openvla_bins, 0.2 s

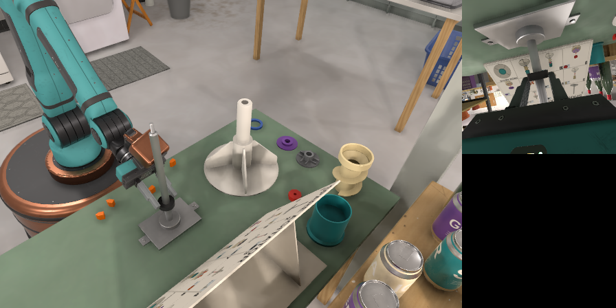R -161 106 788, 63 76 -18, 72 -47 51, 39. Base. Camera 724, 2 -72 -69

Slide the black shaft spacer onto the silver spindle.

128 139 139 128 128 128 85 128 128 128
